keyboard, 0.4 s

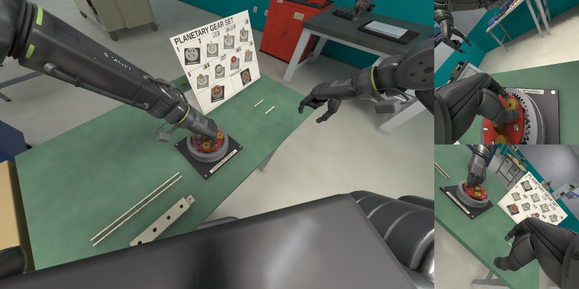R 266 300 296, 0 100 1, -74 -1 67, 25, tips 12 13 105, 12 66 106, 5 36 62, -9 33 55, -18 33 50. L -31 398 257, 2 100 1, -100 2 3, 14, tips 14 -18 105, 13 -50 105, 6 -38 53, -8 -35 48, -18 -34 43. Base. Head -13 57. Camera 482, 0 84 54, 100 0 0

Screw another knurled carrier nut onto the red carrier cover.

L> a2 e25 x14 thumb -1 2 0 index 0 -2 0 ring -1 -1 -1
